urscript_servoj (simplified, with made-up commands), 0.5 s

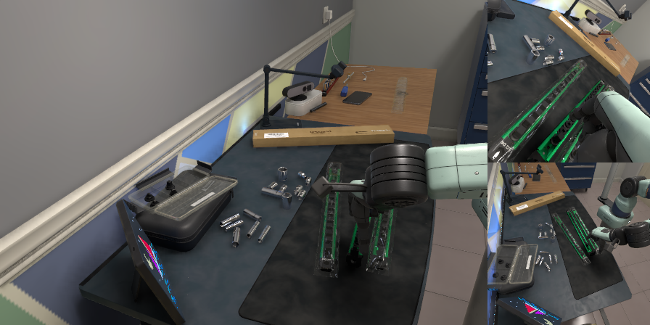R joints 6 71 -80 98 28 71 86, 180 -427 83, -11 1 -99, -99 -11 11, 61, tips 15 -7 124, 15 96 127, 6 44 75, -10 40 66, -21 39 60. Camera 813 -528 561, -87 -16 -47, -15 99 -5
servoj([0.0971, 1.2432, -1.4030, 1.7070, 0.4867, 1.2454, 1.4958])
rq_move(92)
set_thumb([0.015, -0.007, 0.124])
set_index([0.015, 0.096, 0.127])
set_middle([0.006, 0.044, 0.075])
set_ring([-0.010, 0.040, 0.066])
set_little([-0.021, 0.039, 0.060])

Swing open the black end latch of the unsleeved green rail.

servoj([0.1999, 1.2905, -1.4095, 1.5875, 0.5099, 1.4904, 1.7146])
rq_move(93)
set_thumb([0.015, -0.006, 0.124])
set_index([0.015, 0.100, 0.125])
set_middle([0.006, 0.044, 0.074])
set_ring([-0.010, 0.041, 0.066])
set_little([-0.021, 0.039, 0.059])
